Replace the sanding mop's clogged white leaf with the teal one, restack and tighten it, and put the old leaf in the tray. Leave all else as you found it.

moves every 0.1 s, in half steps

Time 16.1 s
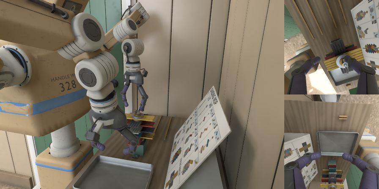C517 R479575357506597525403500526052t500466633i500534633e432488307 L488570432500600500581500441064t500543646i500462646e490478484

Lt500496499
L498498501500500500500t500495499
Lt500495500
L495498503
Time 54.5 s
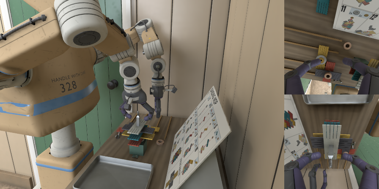C517 R493581422510594532405500530052t500466633i500534633e465493352 L515591454500600500501500400053t500535633i500465634e500493500

Re498496504
hold
hold
hold
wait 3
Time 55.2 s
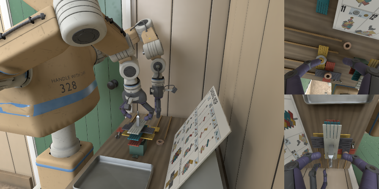C517 R493581421511594533405500530052t500466633i500534633e464492352 L515591454500600500501500400053t500535633i500465634e500494500

R497498495 L496496498
L495496496
hold
hold
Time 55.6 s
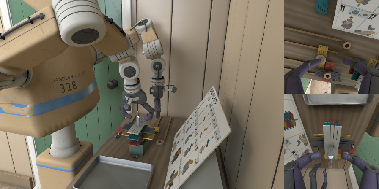C517 R493581421511594533405500530052t500466633i500534633e464492352 L515591454500600500501500400053t500535633i500465634e500493500

hold
R496512498
R496526498
R498532497
R499526498
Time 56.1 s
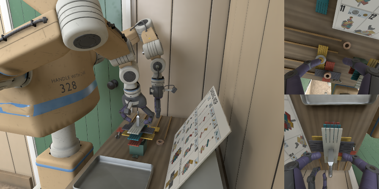C517 R493586421510594533405500530052t500466633i500534633e465495352 L515591454500600500501500400053t500535633i500465634e500494500

R497522499
R497518499500500500500
hold
hold
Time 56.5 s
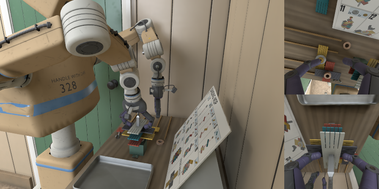C517 R493590421510594533405500530052t500466633i500534633e467498352 L515591454500600500501500400053t500535633i500465634e500494500

R497498499
hold
Rt500505497i500495497
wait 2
Ri500495499
